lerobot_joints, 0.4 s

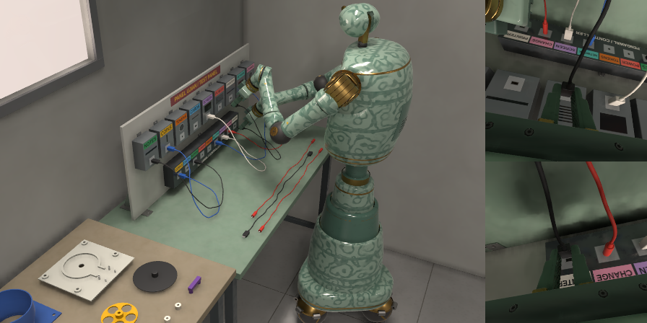R joints 49 10 -66 71 31 -77 83, 597 -59 93, 64 -2 -76, 1 100 -1, 17. L joints 45 6 -38 102 48 -123 81, 563 81 281, 64 0 -77, 0 100 0, 17. Torso joints 421. Base. Camera -442 2050 1290, 38 -77 -51, -90 -44 0
{"right_j1.pos": 48.7, "right_j2.pos": 10.1, "right_j3.pos": -65.8, "right_j4.pos": 71.2, "right_j5.pos": 30.6, "right_j6.pos": -76.8, "right_j7.pos": 83.4, "right_grip.pos": 15, "left_j1.pos": 44.6, "left_j2.pos": 6.5, "left_j3.pos": -37.6, "left_j4.pos": 102.3, "left_j5.pos": 48.2, "left_j6.pos": -122.8, "left_j7.pos": 81.1, "left_grip.pos": 15, "t1.pos": 421.5, "forward.pos": 0.0, "left.pos": 0.0, "turn_left.pos": 0.0}

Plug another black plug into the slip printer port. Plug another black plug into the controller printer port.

{"right_j1.pos": 49.7, "right_j2.pos": 9.3, "right_j3.pos": -65.3, "right_j4.pos": 68.9, "right_j5.pos": 31.9, "right_j6.pos": -75.8, "right_j7.pos": 81.8, "right_grip.pos": 0, "left_j1.pos": 44.5, "left_j2.pos": 6.5, "left_j3.pos": -37.6, "left_j4.pos": 102.4, "left_j5.pos": 48.2, "left_j6.pos": -122.8, "left_j7.pos": 81.2, "left_grip.pos": 0, "t1.pos": 421.5, "forward.pos": 0.0, "left.pos": 0.1, "turn_left.pos": 0.0}
